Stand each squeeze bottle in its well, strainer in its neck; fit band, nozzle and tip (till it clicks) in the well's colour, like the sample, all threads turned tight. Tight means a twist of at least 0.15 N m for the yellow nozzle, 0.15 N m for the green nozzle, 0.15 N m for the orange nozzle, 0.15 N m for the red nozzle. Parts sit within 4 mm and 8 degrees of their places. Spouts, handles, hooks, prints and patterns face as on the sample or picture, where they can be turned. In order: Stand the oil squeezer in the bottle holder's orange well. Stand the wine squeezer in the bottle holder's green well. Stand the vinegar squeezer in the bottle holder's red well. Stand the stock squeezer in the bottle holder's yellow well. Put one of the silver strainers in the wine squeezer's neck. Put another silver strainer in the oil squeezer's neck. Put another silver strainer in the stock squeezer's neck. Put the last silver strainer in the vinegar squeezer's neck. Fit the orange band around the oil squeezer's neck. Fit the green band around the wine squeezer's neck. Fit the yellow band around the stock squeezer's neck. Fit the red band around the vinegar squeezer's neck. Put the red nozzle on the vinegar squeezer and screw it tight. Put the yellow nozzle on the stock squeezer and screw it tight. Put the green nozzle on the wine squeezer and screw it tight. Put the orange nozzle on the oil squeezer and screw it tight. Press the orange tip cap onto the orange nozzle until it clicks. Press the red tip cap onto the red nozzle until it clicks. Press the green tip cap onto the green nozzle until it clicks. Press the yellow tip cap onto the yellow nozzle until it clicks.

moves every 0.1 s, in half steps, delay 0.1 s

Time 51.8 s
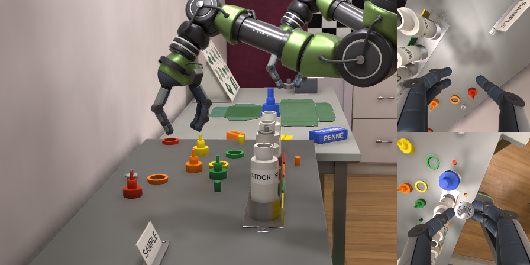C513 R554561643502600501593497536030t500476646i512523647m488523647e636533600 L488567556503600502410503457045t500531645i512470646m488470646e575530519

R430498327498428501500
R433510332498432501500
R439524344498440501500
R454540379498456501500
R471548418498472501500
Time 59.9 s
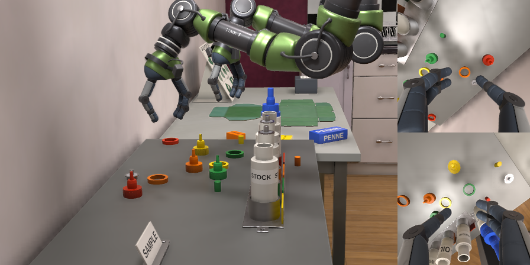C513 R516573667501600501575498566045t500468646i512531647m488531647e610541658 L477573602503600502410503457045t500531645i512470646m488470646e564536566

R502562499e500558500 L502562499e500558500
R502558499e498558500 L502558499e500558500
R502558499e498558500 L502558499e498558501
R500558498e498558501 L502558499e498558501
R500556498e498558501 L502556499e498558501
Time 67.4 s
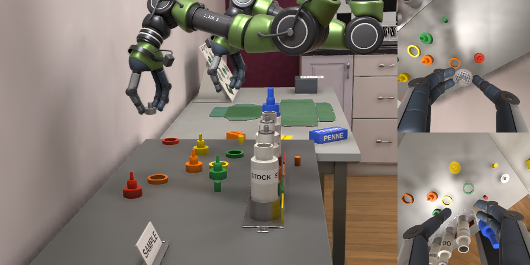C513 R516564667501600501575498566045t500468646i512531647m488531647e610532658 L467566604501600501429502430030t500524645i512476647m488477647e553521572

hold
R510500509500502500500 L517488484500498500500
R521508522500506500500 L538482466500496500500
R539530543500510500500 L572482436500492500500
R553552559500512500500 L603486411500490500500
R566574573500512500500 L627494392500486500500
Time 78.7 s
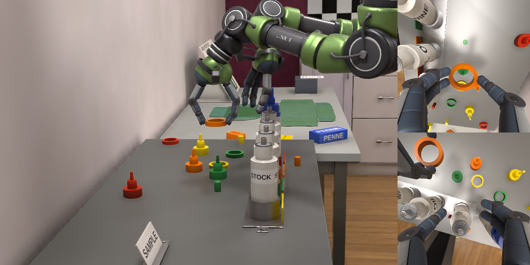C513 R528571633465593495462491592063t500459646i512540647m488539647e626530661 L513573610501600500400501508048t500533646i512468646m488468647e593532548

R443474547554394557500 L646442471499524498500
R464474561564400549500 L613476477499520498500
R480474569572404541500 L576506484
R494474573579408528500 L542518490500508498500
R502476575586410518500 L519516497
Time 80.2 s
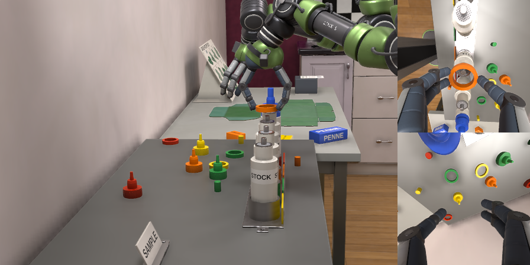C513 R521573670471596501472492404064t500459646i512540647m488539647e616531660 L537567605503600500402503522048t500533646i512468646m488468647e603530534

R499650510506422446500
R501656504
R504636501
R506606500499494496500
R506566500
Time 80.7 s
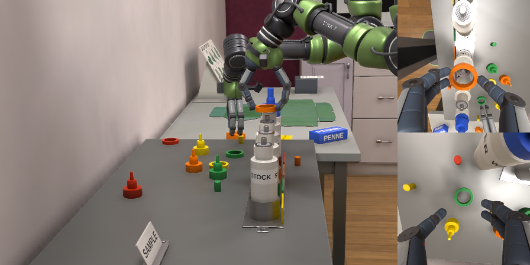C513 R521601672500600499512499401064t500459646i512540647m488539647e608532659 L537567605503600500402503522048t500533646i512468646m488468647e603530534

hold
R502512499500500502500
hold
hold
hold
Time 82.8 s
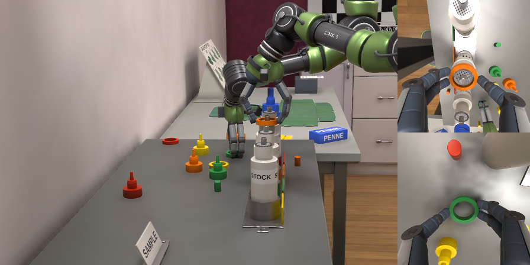C513 R521614672500600499513499401048t500467645i512532647m488532646e606532659 L537575605503600500402503522048t500533646i512468646m488468647e604529532

Rt500509499i500493499m500493500 L502510499t500491498i500507499m500508498
Rt500513497i500489498m500490498 L502522499t500487497i500510499m500511498
Rt500514497m500490498 L502530499t500487497i500511498m500512497
Ri500489498m500490498 L502532499t500490498i500508499m500509498
L502524500t500497500i500502500m500503500
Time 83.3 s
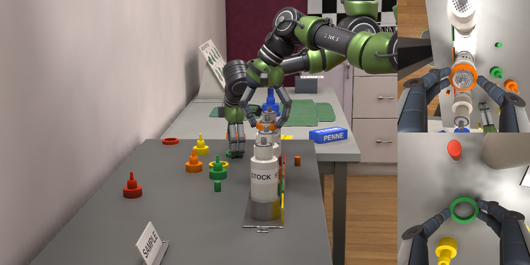C513 R521614672500600499513499401045t500468645i512531646m488531646e606532659 L537579605503600499402503522046t500532645i512469647m488469646e604529532

L502516500t500501500i500499500m500499500
Lt500502500i500497500m500498500
R502496499 Lt500503500i500496500m500496500
R502476499 L502498499t500504500i500496500m500496500
R500446498 L502492499t500507500i500494500m500494500
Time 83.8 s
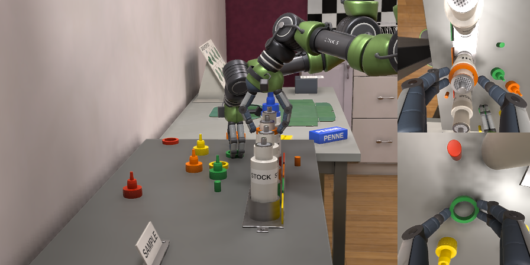C513 R521613672500600499513499401045t500468645i512531647m488531646e606532659 L537581605503600500402503522054t500536645i512465647m488465647e604529532

R501402490502496500500 L501474496500498500500i500495500
R500368477500490500500 L499452489500496500500
R498352450500478500500 L489430464500488500500
R497358423500466500500 L476422434500478500500
R498380388500450498500 L460432397500466500500
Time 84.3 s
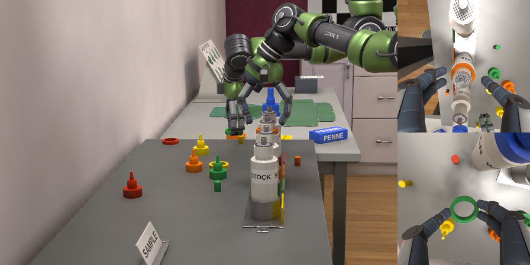C513 R521591666500600499522499402045t500468645i512531647m488531646e610532660 L536572601503600500401503517064t500541645i512461647m488460647e606529532

R494404362500438498500 L449450367500456502500
R493428339499428498500 L441472349500450502500
R493446327498422500500 L438486340498448501500
R492458320496420499500 L434496337498448501500
R495462317496422499500 L435500335498448501500
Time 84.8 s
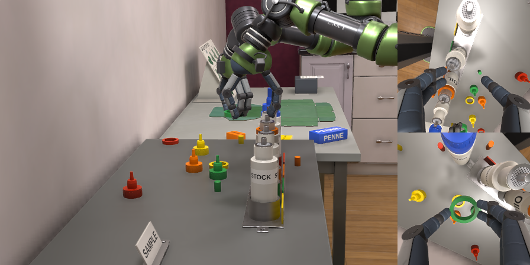C513 R519576636501600500563499422045t500468645i512531647m488531646e607532659 L525566573503600501401503485064t500541645i512461647m488460647e616528537

R499464316496422499500 L435502335498450501500
R510464317498424500500 L434506337497454503500
R526464319498426500500 L437520344497460503500
R541466323498428500500 L442538353497464503500
R560468330499432498500 L452566374498472501500
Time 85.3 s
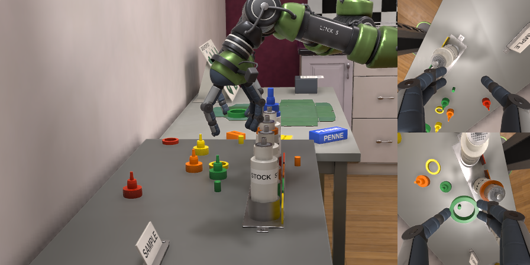C513 R522569602502600500593498463045t500468645i512531647m488531646e599531652 L512568542502600502410502457064t500541645i512461647m488460647e612530550

R573474343498438500500 L462590397498478501500
R569488375498450500500 L475618430
R554500409498464500500 L483632454498492501500
R534506449 L493624478
L498600491
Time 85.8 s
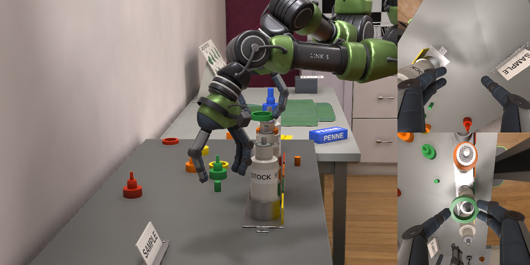C513 R533567578502600501600498494045t500468645i512531647m488531646e597530646 L507589527502600501415502448064t500541645i512461647m488460647e605531553

L500562500
R504500499498498500500 L501532502
hold
R504500501498500500500
L504500501
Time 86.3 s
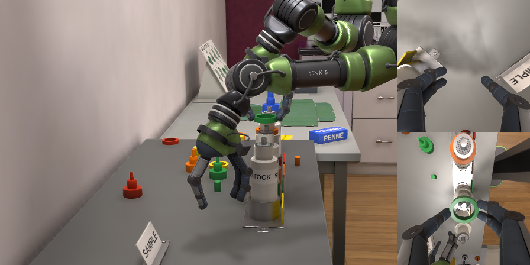C513 R534567577503600500600497496045t500468645i512531647m488531646e598530645 L506597527501600501415501448064t500541645i512461647m488460647e605531553

hold
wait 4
R501498504 L503496503
hold
hold
hold
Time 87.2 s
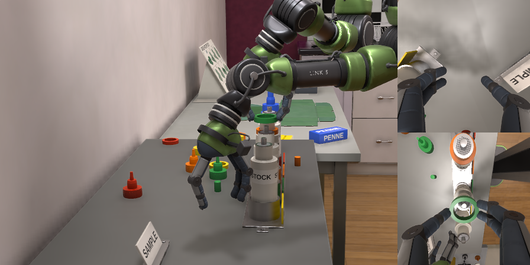C513 R534567577503600500600497495045t500468645i512531647m488531646e598530646 L507597527501600501415501448064t500541645i512461647m488460647e605531553

hold
R504508501
R504518501
R504528501
R504530501
R504526501
R503522503
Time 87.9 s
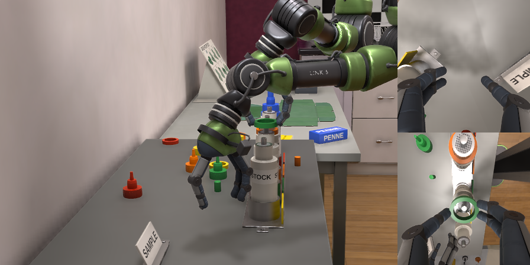C513 R534571577503600500600497495045t500468645i512531647m488531646e598531646 L507597527501600501415501448064t500541645i512461647m488460647e605531553

R501518502
R501518502
R502514500
hold
hold
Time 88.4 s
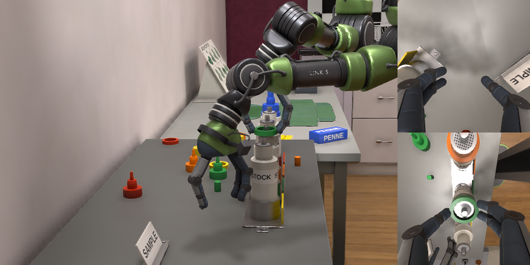C513 R534575577503600500600497495045t500468645i512531647m488531646e598531647 L507597527501600501415501448064t500541645i512461647m488460647e605531553

hold
Rm500489498
hold
R503500503
R503510503
R503522503
R501530502
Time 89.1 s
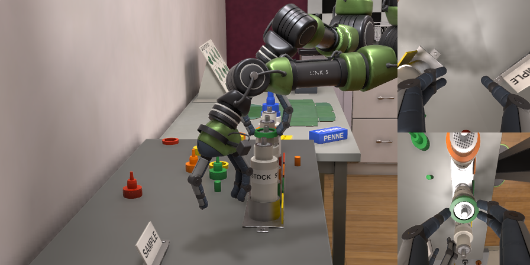C513 R534576577503600500600497495045t500468645i512531647m488531646e599531647 L507597527501600501415501448064t500541645i512461647m488460647e605531553

R502532500t500509498i500491498m500492498
R502524500t500503500i500497500m500497500
R502516500t500499500i500501500m500501500
Rt500498500i500502500m500502500
Rt500497500i500503500m500503500
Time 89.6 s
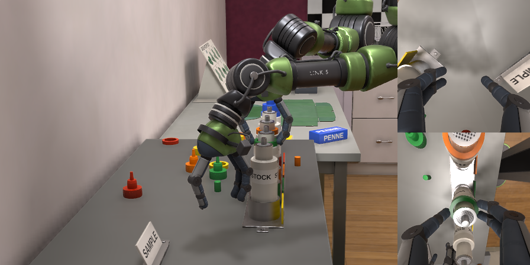C513 R534581577503600500600497495049t500466645i512533647m488532647e599531647 L507597527501600501415501448064t500541645i512461647m488460647e605531553

R504498501t500496500i500504500m500504500
R504492501t500493500i500507500m500507500
R501472502
R500448506 L501498504
R493420521500504500500 L497490518500506500500
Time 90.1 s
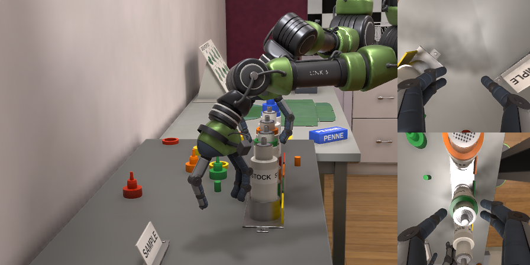C513 R534578577503600500600497495063t500459645i512539647m488539647e599531647 L507597527501600501415501448064t500541645i512461647m488460647e605531553

R485406544500508500500 L490482541500514500500
R470418579500516500500 L476478578500526500500
R455446612500522500500 L465480615500538500500
R444484638502526500500 L459484644500546500500
R439514652502528500500 L461490659500550500500
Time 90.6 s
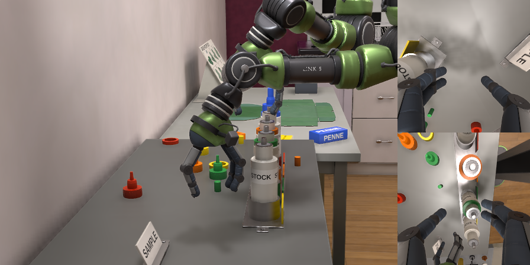C513 R527565592503600499599497485064t500459645i512540647m488539647e599531651 L502594542502600500407502463064t500541645i512461647m488460647e603531550

R438536655502528500500 L472492668502552500500
R438546655501528502500 L483496671502552500500
R438548655501526502500 L497496675502552500500
R438550655501526502500 L509496674502550500500
R438550655501524502500 L520494674502550500500
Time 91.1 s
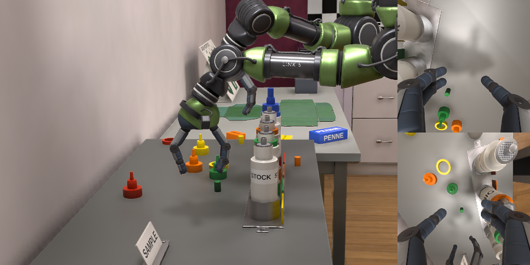C513 R514573622503600499594497467064t500459645i512540647m488539647e604532657 L497593575501600499400501497064t500541645i512461647m488460647e596532548

R436552655501522502500 L526496672502550500500
R436552655501520502500 L530496673502548500500
R436552655501520502500 L533496671502546500500
R436550655501518502500 L533496671502544499500
R435550657501518502500 L533498669502542499500
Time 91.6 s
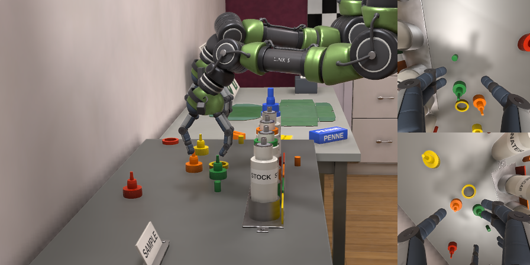C513 R501583652502600498589497454064t500459645i512540647m488539647e600532658 L502593608501600499404501529064t500541645i512461647m488460647e588532552

R434550654501516502500 L533506669502540499500
R433550656501514502500 L532518665502536500500
R434550654502512500500 L529540646502530500500
R436550655502512500500 L524560617502524500500
R434550654504510501500 L517570579502516499500
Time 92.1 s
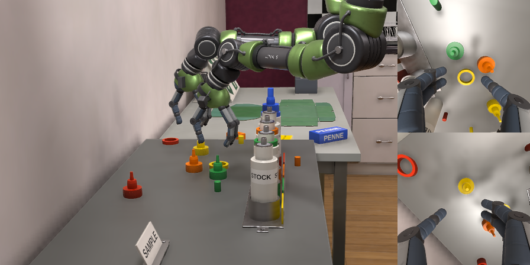C513 R487593682502600498584497446064t500459645i512540647m488539647e586530662 L507598638501600498413501550064t500541645i512461647m488460647e578530565

R434550653503510503500 L511568544
R435550649503510503500 L506548518
R440550639501510502500 L503526503502502500500
R452548614501508502500
R467542582 L502502499
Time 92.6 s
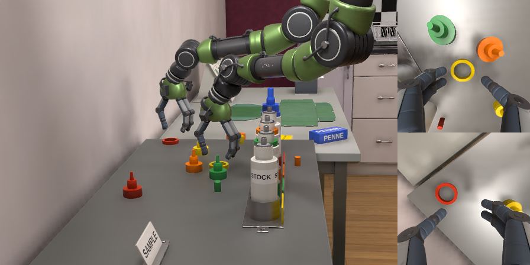C513 R474604710501600499580498440064t500459645i512540647m488539647e566522673 L508607644501600499416501554064t500541645i512461647m488460647e575528570

R482528545502504500500
R491514520
hold
hold
hold
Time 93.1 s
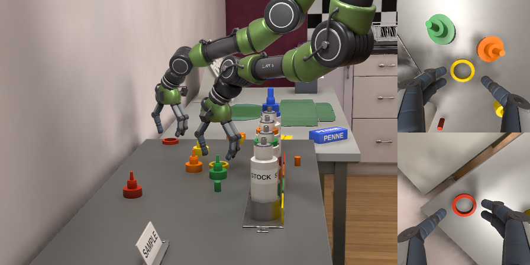C513 R472608716501600499579499439064t500459645i512540647m488539647e560517677 L508607644501600500416501554064t500541645i512461647m488460647e575528570

hold
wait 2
R503496497 L501498496
R501496494 L499498496
R502496492
R501496494
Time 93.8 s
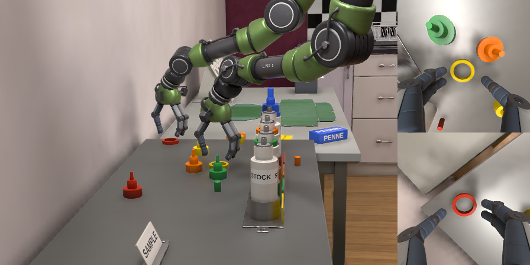C513 R472608716501600499579499439064t500459645i512540647m488539647e560517677 L508607644501600499416501554064t500541645i512461647m488460647e575528570

hold
hold
L503514495
L505530495t500497500i500502500m500503500
L506538493t500496500i500503500
L503534497t500497500i500503500m500503500
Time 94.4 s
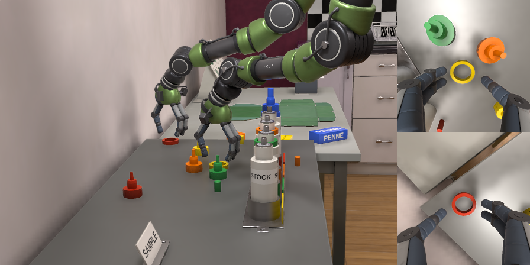C513 R472607716501600499579499439064t500459645i512540647m488539647e560517677 L508610644501600499416501554062t500540645i512461647m488461647e575528570

L503524497t500495500i500505500m500505500
L500514498t500495500i500505500m500505500
Lt500495500i500505500m500505500
L500502498t500495500i500505500m500505500
Lt500495500i500506500m500505500
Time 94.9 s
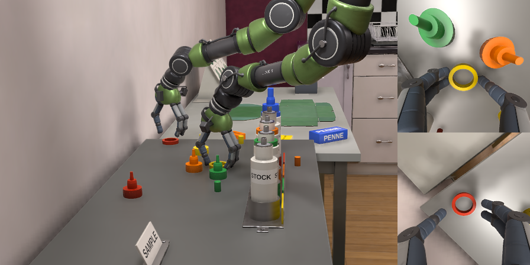C513 R472607716501600499579499439064t500459645i512540647m488539647e560517677 L508614644501600499416501554050t500534645i512467647m488467647e574528571

L502496499t500501500i500502500m500500499
L503474497t500495499i500504499m500504499
L503444497t500489497i500507498m500507498
L503398486500496500500t500485496i500510497m500510498
L506364475500492500500
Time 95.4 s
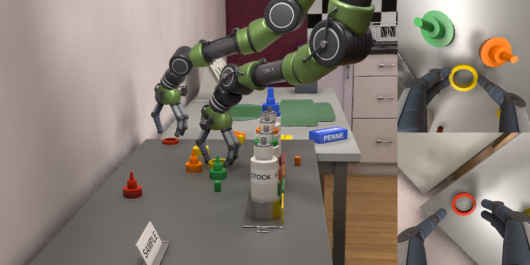C513 R472608716501600499579499439064t500459645i512540647m488539647e560517677 L508609643501600500416501554046t500532645i512469647m488468646e576529569

L513348448500480500500i500510498m500511498
L521352419500468500500
L527372385499452498500
L532396358499440498500
L537420338499428498500
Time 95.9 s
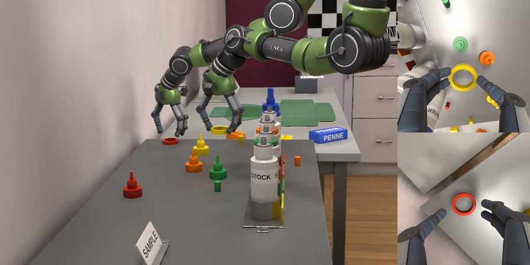C513 R472607716501600499579499439064t500459645i512540647m488539647e560517677 L511583631501600500407501538046t500531645i512469646m488468646e585531557

L540438327499420498500
L542446321498412500500
L542450319498406500500
L542452319498400500500
L542454319499394498500
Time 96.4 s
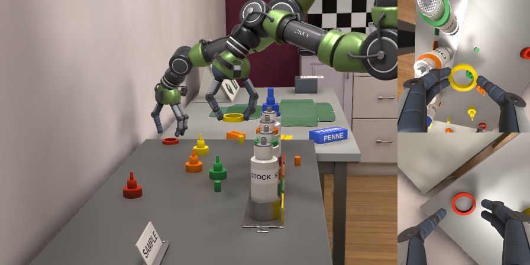C513 R472607716501600499579499439064t500459645i512540647m488539647e560517677 L519570598502600501401502484046t500531645i512469646m488468646e600531542

L543456317499390498500
L542458319499390498500
L541470323498392500500
L538486336498400500500
L530512374496422499500
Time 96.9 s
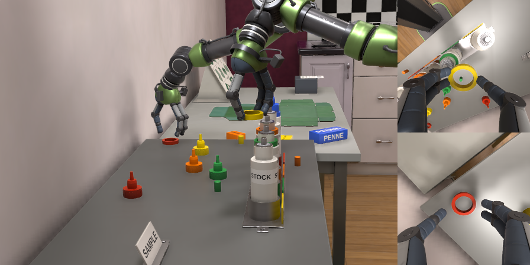C513 R472607716501600499579499439064t500459645i512540647m488539647e560517677 L527563564501600504436504423046t500531645i512469646m488468646e614529540

L522530415496448499500
L514532454
L507522479498488500500
hold
hold
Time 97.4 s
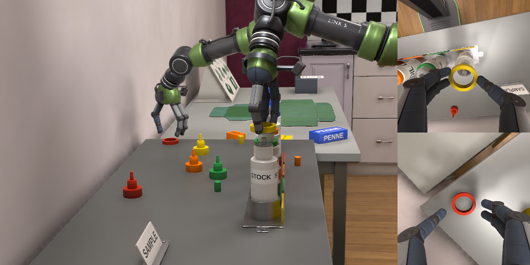C513 R472607716501600499579499439064t500459645i512540647m488539647e560517677 L530567550501600503461503408046t500531645i512469646m488468646e618528543

hold
hold
hold
R502512499 L502508499
R502528499t500503500i500497500m500498500 L503518497
R502536500t500504500m500497500 L503528497
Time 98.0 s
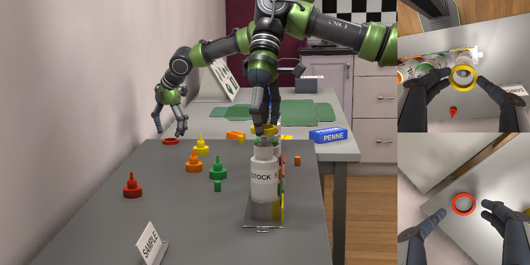C513 R472609716501600499579499439063t500459645i512540647m488539647e559517677 L530568550501600503462503408046t500531645i512469646m488468646e618528543

R502532500t500503500i500497500m500497500 L500534498
R502522500t500505500i500495500m500495500 L500530498
Rt500505500i500495500m500495500 L502524499
R502504499t500505500i500495500m500495500 L502518499
Rt500505500i500495500m500495500 L502518499
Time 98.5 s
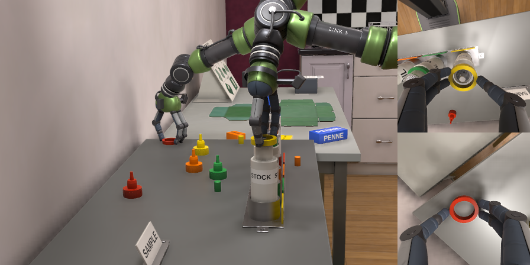C513 R472614716501600499579499439050t500466645i512534647m488533647e555514679 L530573549501600503462503408046t500531645i512469646m488468646e620527542

Rt500505500i500495500m500495500 L502514500
Rt500501500i500499500m500499500
Rt500505499i500496499m500496499
Rt500511497i500492498m500492498
Rt500514497i500489498m500490498
Ri500490498
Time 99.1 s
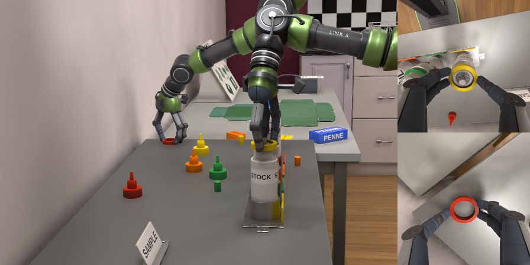C513 R472614716501600499579499439046t500468645i512532647m488531646e555514679 L530575550501600503462503408046t500531645i512469646m488468646e620527542

Rt500513497i500489498m500489498
hold
R502498500
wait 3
R505482497 L502512499
R508464492500498502500 L502522499
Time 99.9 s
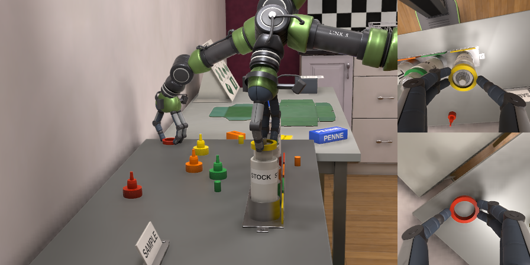C513 R472614716501600499579499439046t500469645i512532647m488531646e555514679 L530575550501600503462503408046t500531645i512469646m488468646e620527542

R523444473500496502500 L502532499
R541428451500494500500 L502532499t500491499i500508499m500509499
R562422427500492500500 L502524499t500497500i500503500m500503500
R574420412500490500500 L502516499t500501500i500499500m500499500
R580428403500490500500 Lt500502500i500498500m500498500
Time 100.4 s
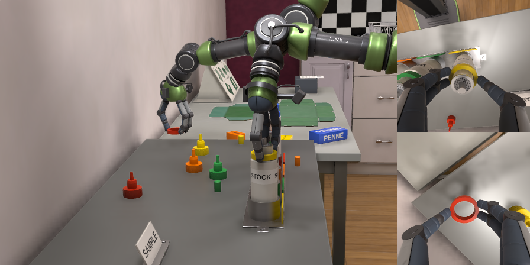C513 R478603709501600500581499441046t500469645i512532647m488531646e568523673 L530581550501600503462503408047t500532645i512469647m488468647e620527542

R584434398499488498500 Lt500503500i500497500m500497500
R586438396499488498500 L502498499t500504500i500496500m500496500
R586440396499486498500 L498496501t500507500i500493500m500494500
R586442396498486500500 L485490509500504500500
R586442396498484500500 L466488520500512500500
